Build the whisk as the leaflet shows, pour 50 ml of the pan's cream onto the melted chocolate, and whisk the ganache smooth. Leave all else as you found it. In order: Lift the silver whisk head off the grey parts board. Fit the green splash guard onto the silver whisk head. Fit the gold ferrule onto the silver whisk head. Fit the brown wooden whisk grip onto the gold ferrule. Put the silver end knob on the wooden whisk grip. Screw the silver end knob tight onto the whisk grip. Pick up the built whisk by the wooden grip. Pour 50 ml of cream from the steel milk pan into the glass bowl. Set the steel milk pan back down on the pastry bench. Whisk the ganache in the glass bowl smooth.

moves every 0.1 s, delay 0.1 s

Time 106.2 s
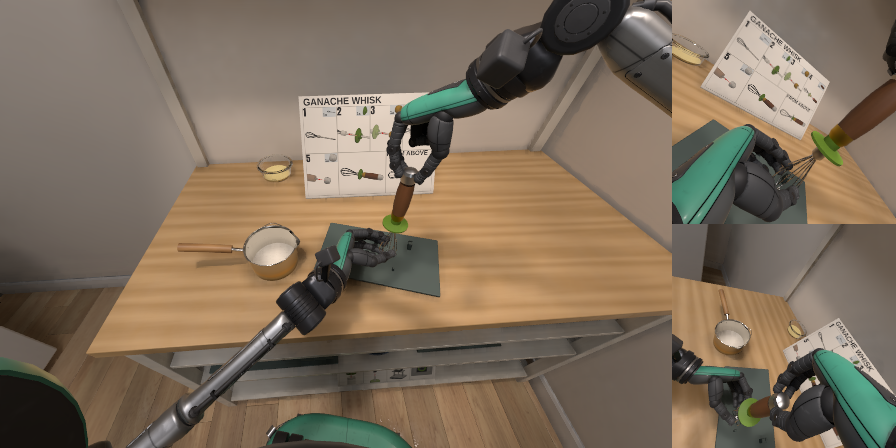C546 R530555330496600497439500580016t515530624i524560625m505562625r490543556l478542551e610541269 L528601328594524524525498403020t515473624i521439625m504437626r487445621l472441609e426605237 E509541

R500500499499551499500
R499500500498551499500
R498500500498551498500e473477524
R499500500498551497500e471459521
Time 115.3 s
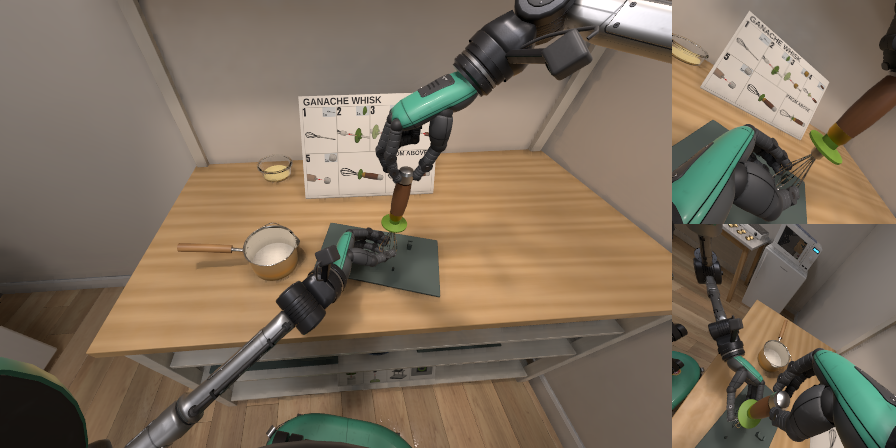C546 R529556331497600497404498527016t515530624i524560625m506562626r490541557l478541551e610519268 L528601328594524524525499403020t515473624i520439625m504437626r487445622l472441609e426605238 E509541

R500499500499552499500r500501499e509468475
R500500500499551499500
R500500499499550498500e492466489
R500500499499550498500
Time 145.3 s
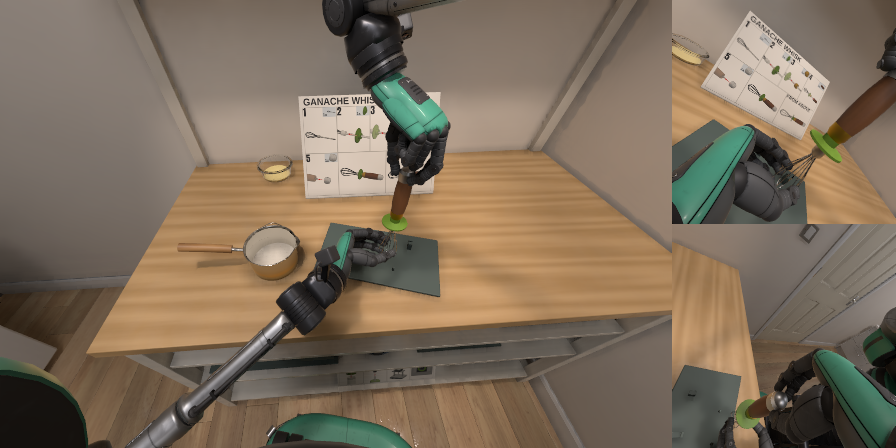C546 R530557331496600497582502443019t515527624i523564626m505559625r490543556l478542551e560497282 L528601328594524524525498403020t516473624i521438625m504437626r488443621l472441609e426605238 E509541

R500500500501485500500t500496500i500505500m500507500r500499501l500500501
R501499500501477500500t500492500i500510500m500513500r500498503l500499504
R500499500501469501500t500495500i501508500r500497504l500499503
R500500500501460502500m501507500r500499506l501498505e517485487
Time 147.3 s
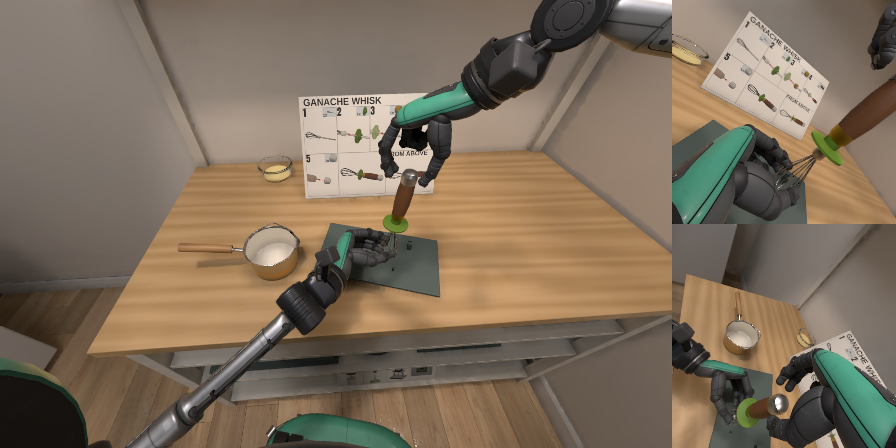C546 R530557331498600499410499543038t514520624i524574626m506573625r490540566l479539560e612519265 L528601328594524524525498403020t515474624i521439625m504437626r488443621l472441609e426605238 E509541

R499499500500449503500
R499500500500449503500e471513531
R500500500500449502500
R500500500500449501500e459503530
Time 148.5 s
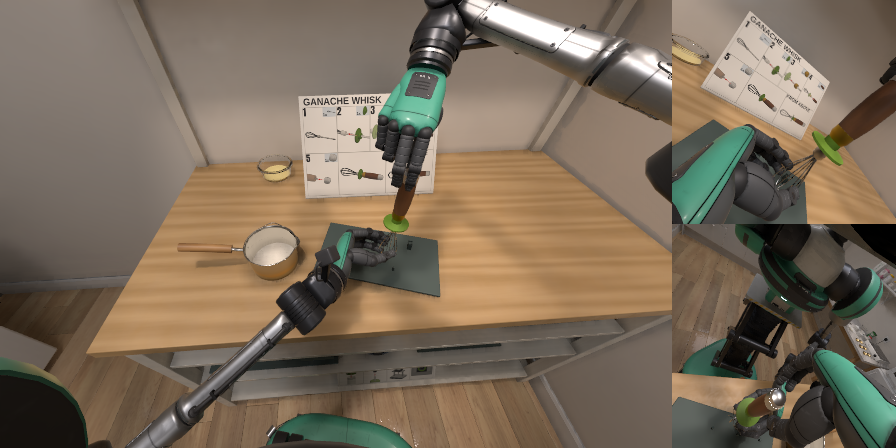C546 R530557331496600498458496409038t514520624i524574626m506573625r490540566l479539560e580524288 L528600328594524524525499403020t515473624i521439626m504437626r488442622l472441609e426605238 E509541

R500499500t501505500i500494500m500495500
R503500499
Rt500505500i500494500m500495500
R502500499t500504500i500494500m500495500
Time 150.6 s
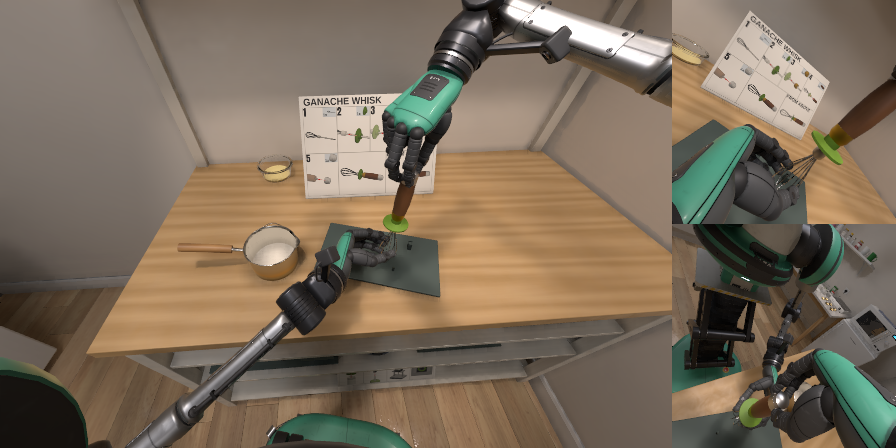C546 R531557331497600498413496451015t513529624i525559626m506561625r490541557l479541552e598524279 L528601328594524524525499403020t515473624i521438626m504436626r488442622l472441609e426605238 E509541

R500500499499554499500m499487494l500501499
R500500500499554499500t507529489r500501499
R500500500499549499500e522484471
R500499500499542499500
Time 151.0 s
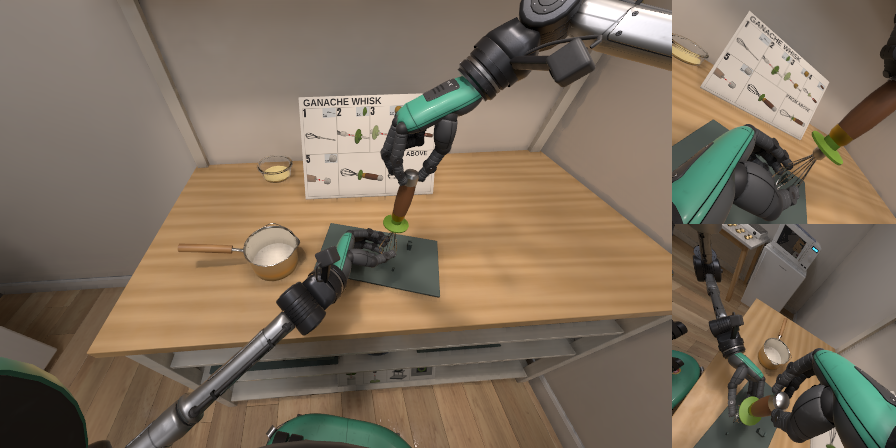C546 R531557331497600497404498527015t513529624i525559625m506561625r490542556l478542551e611519266 L528601329594524524525499403020t515473624i521438626m504436626r488442622l472441609e426605238 E509541

R500500499500529500500t508529489r499501500
R500499499501513500500
Rt508525491i497488495m500489495
Rt507521493i497489496m500491496r500501499
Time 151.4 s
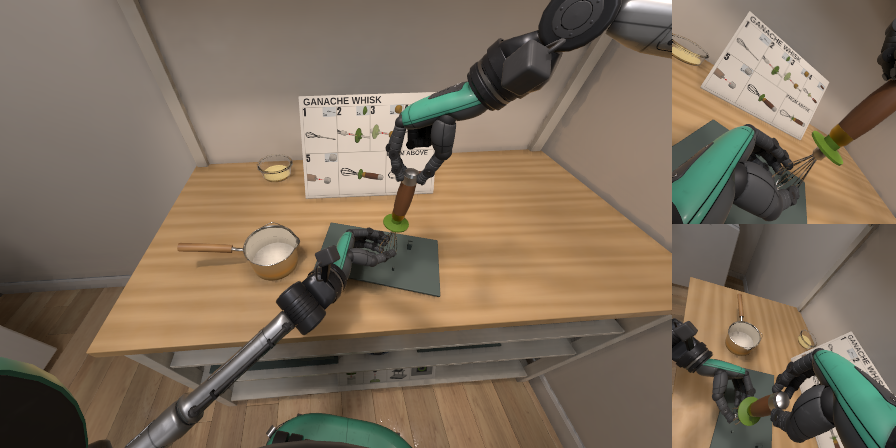C546 R531556331496600498418498558015t514530624i525559625m506561625r490542556l478542551e613515262 L528600328594524524525499403020t515473624i521438626m504436626r488442622l472441609e426605238 E509541

hold
R500500500
R500500500500505500500
R500500500499522499500
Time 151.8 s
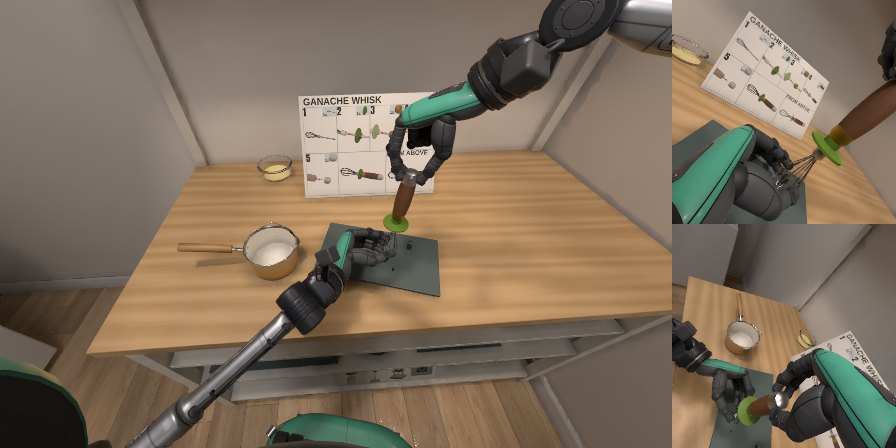C546 R531556331496600498419498558016t515529624i525560626m506561625r490543556l478542551e613515261 L528600328594524524525499403020t515473624i521438626m504436626r488442622l472441609e426605238 E509541

R500500499498538498500e497477492
R500499499499545498500t505522493i497487496
R500499500499542498500t505525491i496486495m499489495
R500500500500526499500t505527490i496484494m499488494e489483502
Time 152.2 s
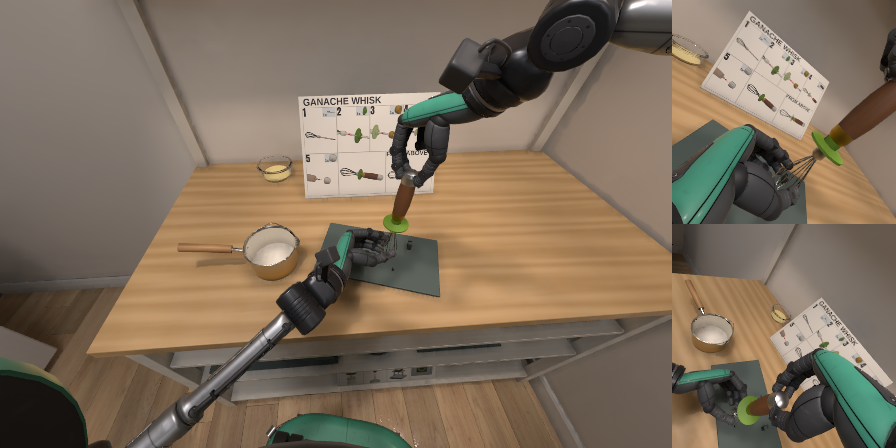C546 R531557331496600497461501592016t516530624i525560626m506561625r490543556l478542551e611506260 L528601329594524524525499403020t515473624i521438626m504436626r488442622l472441609e426605238 E509541

Rt506528489i496483493m499487494
R500500500t506528489
Rm500488494
R500499499500505499500
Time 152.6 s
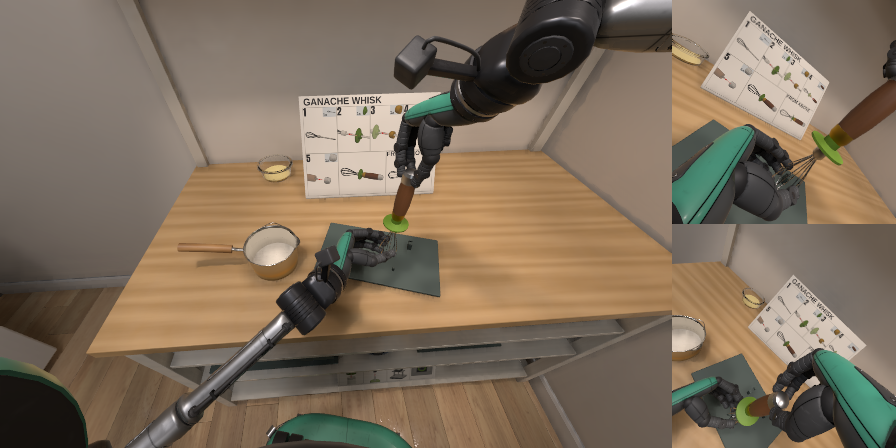C546 R531557331496600498475501597015t515530624i524560626m505560625r490543556l478542551e609504260 L528601328594524524525499403020t515473624i521438626m504436626r488442622l472441609e426605238 E509541

R500500499499525499500
R499500500498544499500t505524492i497485495m500491496e471476514
R499500500498552498500t505522493i497487495m500492496
R499499500499549498500t505525491i496485494m500491495e458478519
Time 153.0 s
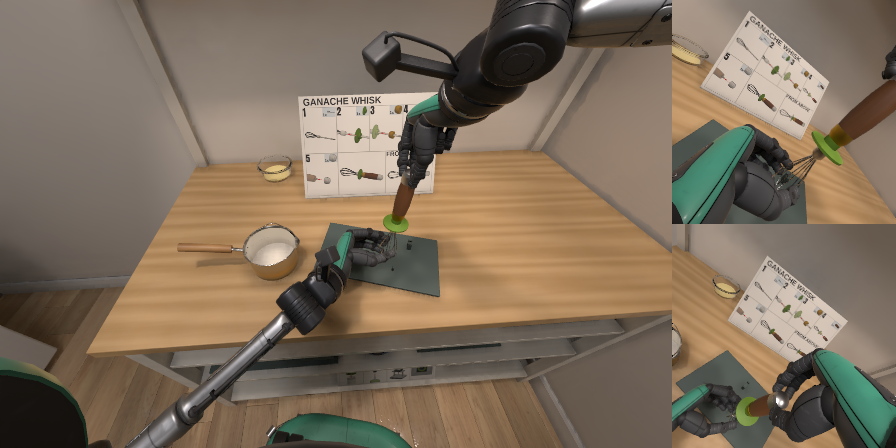C546 R531557331495600497518503598015t515530624i525560626m506560625r490543556l478542551e599496265 L528601329594524524525499403020t515473624i521438626m504436626r488442622l472441609e426605238 E509541

R500499500499530498500t506527490i496484494m500489495
Rt507528489i496483493m500488494
Rt508528489
Li499512496
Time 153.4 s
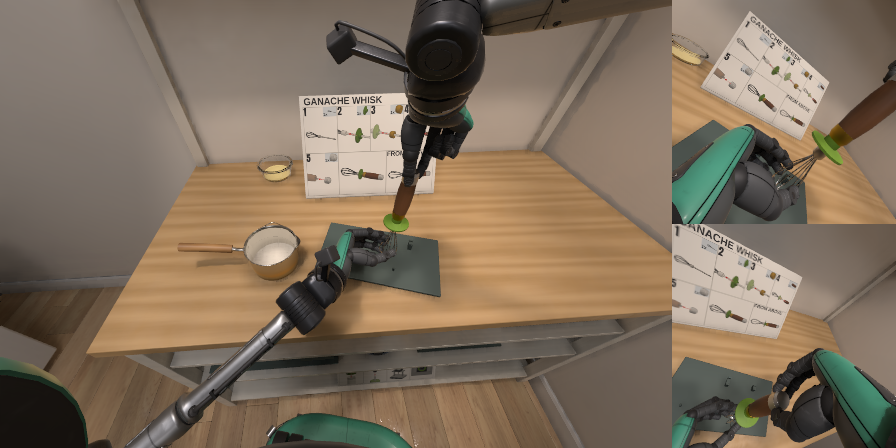C546 R531556331496600498552504585015t513530624i524560626m506561625r490543556l478542551e592493268 L528600328594524524525499403020t515473624i521438626m504436626r488442622l472441609e426605238 E509541

hold
hold
R499500500500514500500
R500500500499536499500e468493514
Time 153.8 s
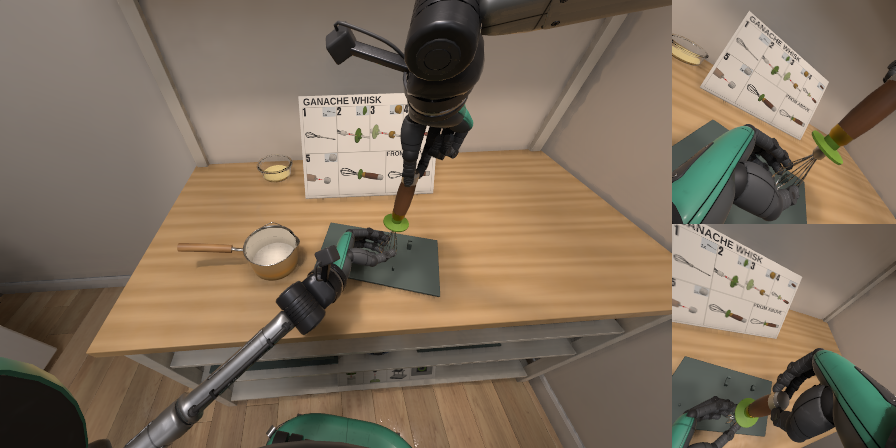C546 R531557331496600498554504584015t513530624i524560626m506561625r490543556l478542551e591492269 L528600328594524524525499403020t515473624i521438626m504436626r488442622l472441609e426605238 E509541

R499499500498550498500
R498499500498553498500
R499500500499540498500t510528489e469502514
R501499500499518499500
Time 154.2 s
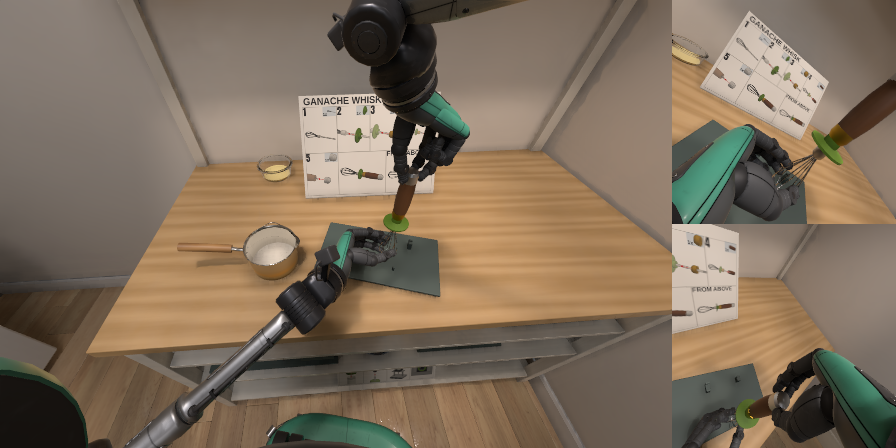C546 R531557331496600498595505530014t511531624i524559626m506561625r490543556l478542551e575492276 L528600328594524524525499403020t515473624i521438626m504436626r488442622l472441609e426605238 E509541

R501499499t513528490m499486494
R501500498500501500500
hold
Rt514528489
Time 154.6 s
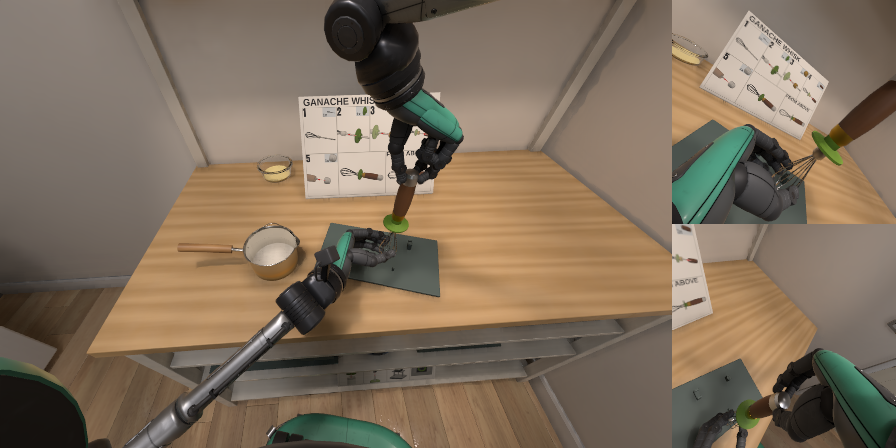C546 R531557331496600498597504522014t511531624i524559626m505561625r490543556l478542551e573492276 L528601328594524524525499403020t515473624i521438626m504436626r488442622l472441609e426605238 E509541

R500499501499511500500
R501499500499528499500
R500499500499538499500
R499499500499540498500e477509510
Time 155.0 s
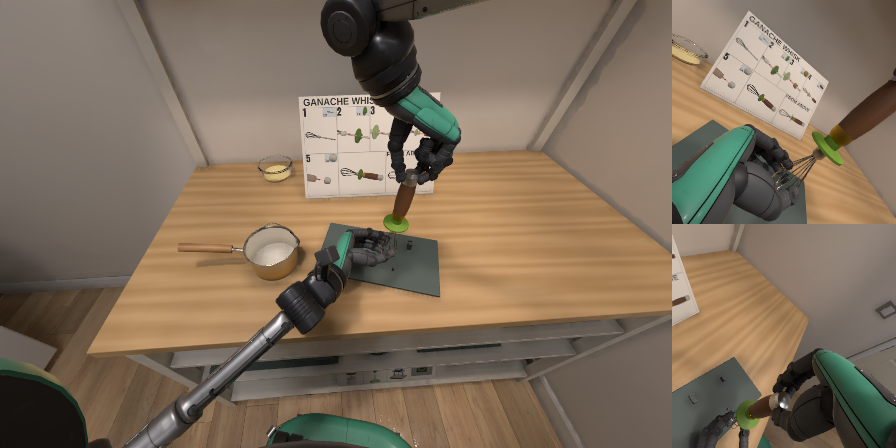C546 R531557331496600498600504496014t512531624i524559625m505561625r490543556l478542551e568495280 L528600328594524524525499403020t515473624i521438626m504436626r488442622l472441609e426605238 E509541

R500499500499530499500e481503505
R500499500499514500500t514528489m500485493
R501499499500504500500 L500499499500498500500
Rt516528488
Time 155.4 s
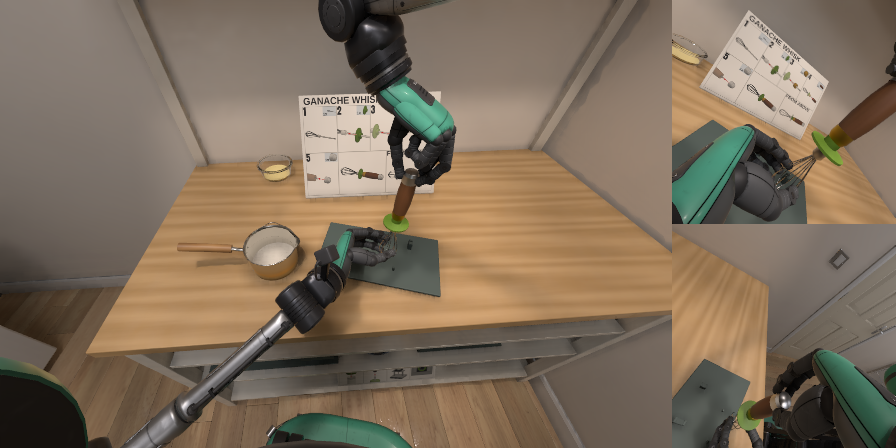C546 R531557331496600498593503463014t511531624i524559625m505562625r490543556l478542551e564495280 L528600328594524524525499403021t514472624i521438626m504435626r488442622l472441609e426605238 E509541

hold
Rt514527490i497485494m500485493 Lt504476492i499513495
Rt508513497i498493498m500493497
Rt499500500i499500500m501500500 L500500500
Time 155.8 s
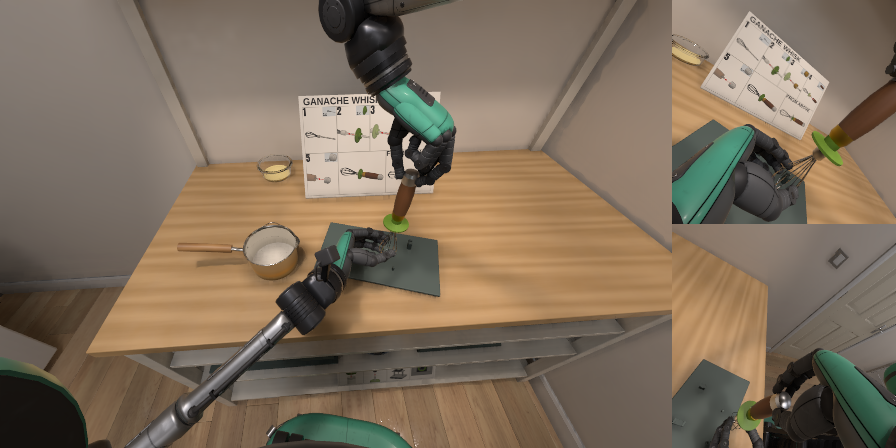C546 R531557331496600498593503463014t511530624i524558625m505562625r490543556l478542551e564495280 L528600328594524524525499403021t514473624i521438626m504435626r488442622l472441609e426605238 E509541

Rt500499500i500501500m500501500
Rt501499500i500502500m500501500
Rt502499500i500502500m499502500
Rt501498500i500503500m500504500
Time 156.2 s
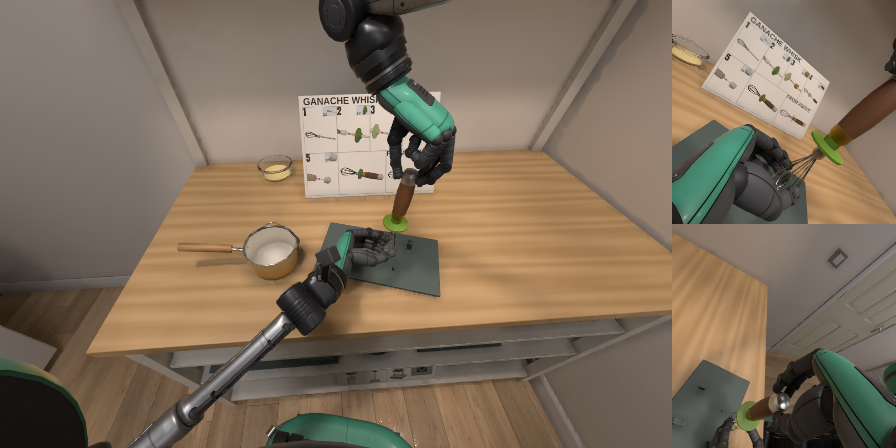C546 R531556331496600498593503462020t510527624i524561626m505563626r490543556l478542551e564495281 L528600328594524525526499403020t516473624i521439625m504436625r488442622l472441609e427605237 E509541

Rt503493500i500511500m500509500r500499502l500499501
Rt503490500i499514500m501511500r500498506l501498505
Rt503493500i499510500m501508500r500499504l500499504 Lt500475492i500513496m501514493r500501500
Rr500499506l500499503 L500499500500501500500
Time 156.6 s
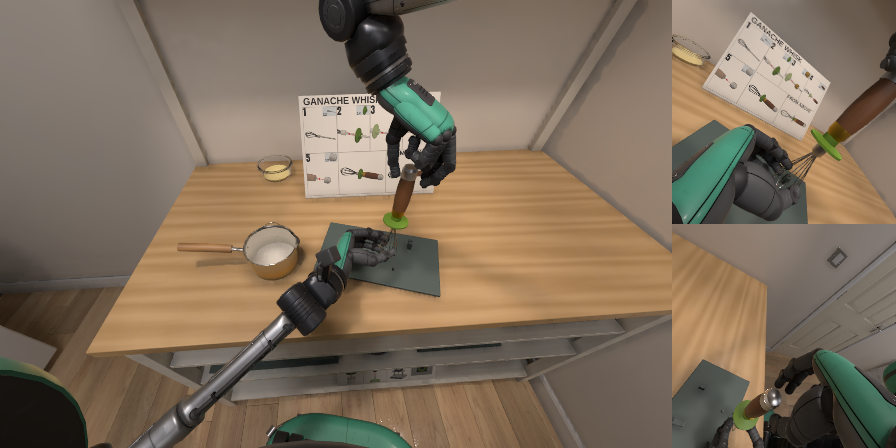C546 R531556331496600498593503462039t513519624i524573626m505574626r490541559l478540554e564495280 L528600328594524525526499404020t517473624i520438625m504437625r488443621l472441609e427605237 E509541

Rr500499505l501498503
Rt501500500r500499505l501498503
R500499500500492500500r500500502
R500499500500478501500r500500501l500500501 Lt499475492
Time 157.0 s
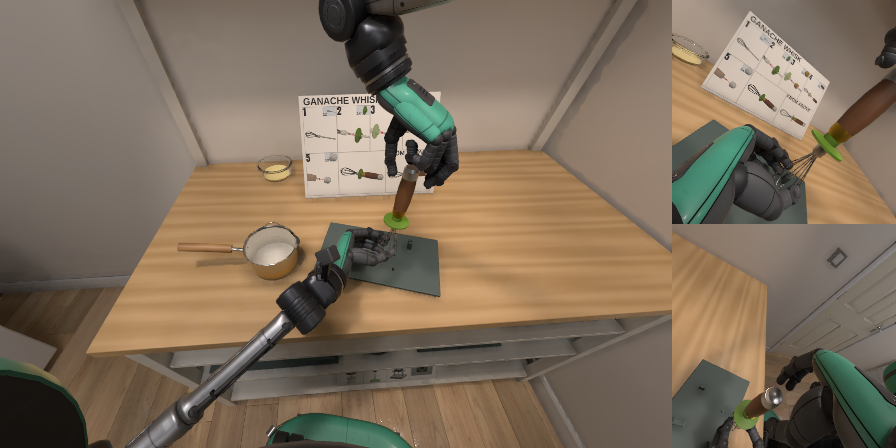C546 R531557331496600498593503463042t515518624i523575626m506576626r490540565l479538558e564495280 L528600328594524524525498403020t517473624i521438625m504437625r488443621l472441609e426605238 E509541

R500500500501465501500l500501501
R501500499502457501500e522486486
R500499499502454502500l500501501
R500499499502453502500
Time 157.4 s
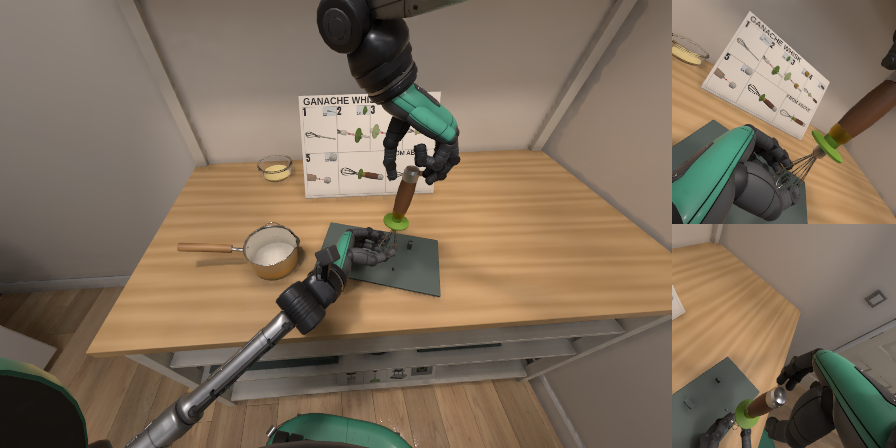C546 R531557331496600498598504518042t515518624i523575626m506576626r490540566l479539559e574490275 L528600329594524524525499403020t516473624i521438625m504437625r487443621l472441609e426605238 E509541

R500500500501453501500e536497483
R501500500501453501500
R500499500502453502500
R500500499502453502500e541512481
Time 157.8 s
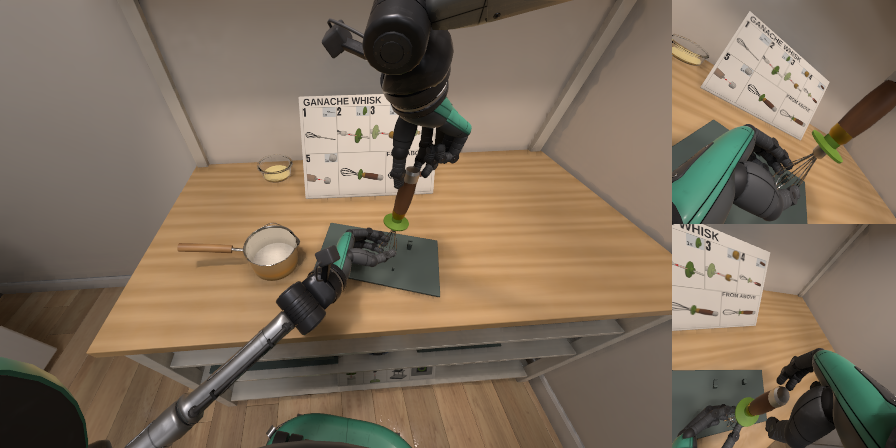C546 R531557331497600497563504578042t515518624i523575626m506576626r490540566l478539559e591492268 L528601329594524524525499403020t516473624i521438625m504437625r487443621l472441609e426605238 E509541

R500500499501453502500
R500500500501453502500
R501500500501456502500e533524485 Lt499475491
R501500500501462502500
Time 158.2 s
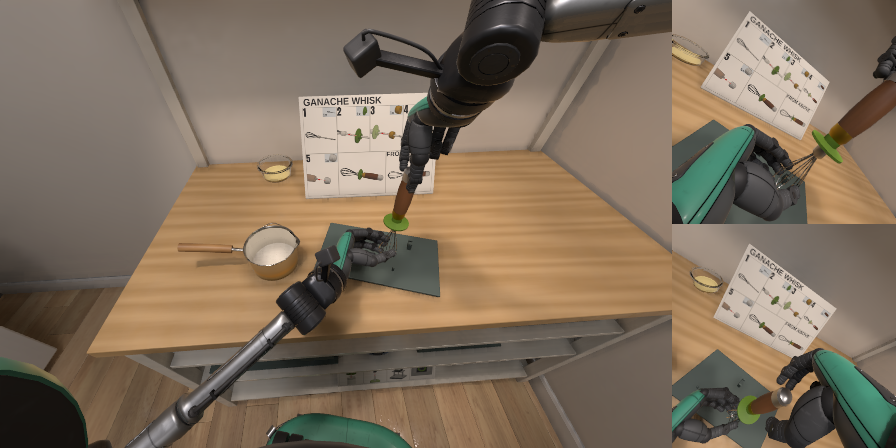C546 R531557331497600497496502600042t515518624i523575626m506576626r490540566l478539559e606500261 L528601329594524524525499403020t516473624i521438625m504437625r487443621l472441609e426605238 E509541

R501500500501475502500
R500500501500489501500
hold
hold
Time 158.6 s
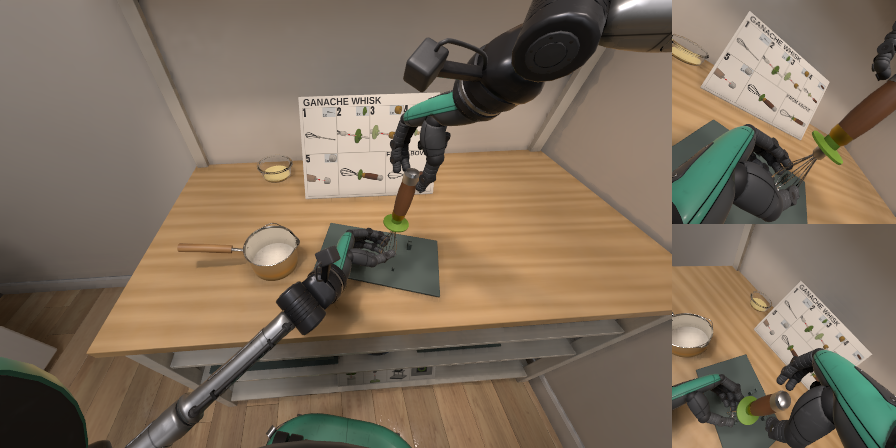C546 R531557331497600498466501594042t515518624i523575626m506576626r490540566l478539559e610504260 L528601329594524524525499403020t515473624i521439625m504437625r487443621l472441609e426605238 E509541

hold
R501502499
R501505499
R501507500
